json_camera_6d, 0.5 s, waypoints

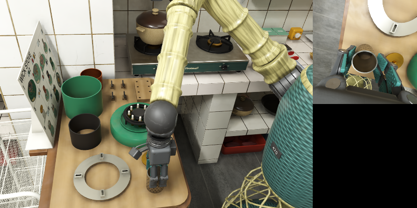R -1 213 890, -5 78 63, -16 -63 76, 57. Camera 800, 6 -77 -63
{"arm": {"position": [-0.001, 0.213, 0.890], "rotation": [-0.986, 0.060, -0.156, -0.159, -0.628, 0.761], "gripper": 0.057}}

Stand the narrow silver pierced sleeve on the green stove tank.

{"arm": {"position": [0.000, 0.203, 0.882], "rotation": [-0.986, 0.060, -0.156, -0.159, -0.629, 0.761], "gripper": 0.045}}
